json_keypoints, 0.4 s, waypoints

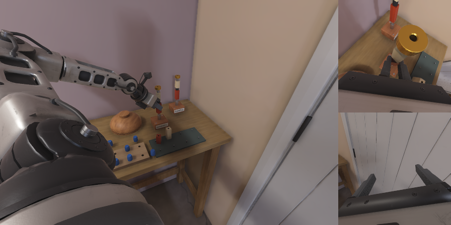R 338 -377 380, 92 35 -18, 39 -81 43, 110. L 386 587 109, 66 12 -74, 19 -98 0, 19. Base. Head 55 33. Camera 91 73 465, 48 69 -55, 82 -57 0
{"right": {"points": [228.0, -419.1, 402.3, 312.9, -324.6, 352.5, 363.9, -430.3, 408.3]}, "left": {"points": [306.7, 572.0, 198.2, 389.3, 567.7, 109.1, 382.1, 605.7, 109.0]}, "base": [0.0, 0.0, 0.000], "head": [0.962, 0.583]}

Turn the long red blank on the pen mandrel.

{"right": {"points": [228.9, -418.3, 401.6, 313.7, -323.8, 351.8, 364.7, -429.5, 407.5]}, "left": {"points": [305.1, 593.7, 198.0, 384.4, 571.3, 109.2, 386.5, 605.4, 109.0]}, "base": [-0.2, 0.0, 0.000]}
